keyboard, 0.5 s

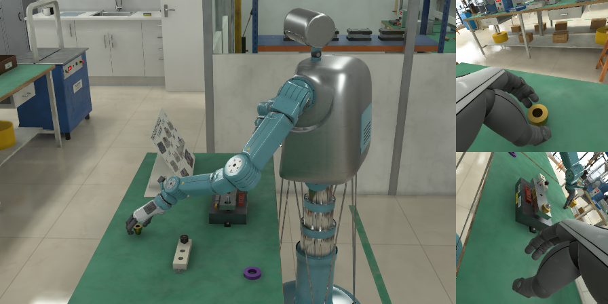R 118 879 2098, -1 100 -2, -55 -2 -83, 44, tips 15 17 125, 24 76 126, 7 77 126. L -337 954 1640, -34 87 37, 74 1 67, 44, tips 15 -18 124, 23 -76 125, 7 -77 125. Base. Camera 983, 0 38 93, 100 1 0

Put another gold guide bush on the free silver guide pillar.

L> x23 thumb 0 -11 -1 index 0 9 -1 middle 0 10 0
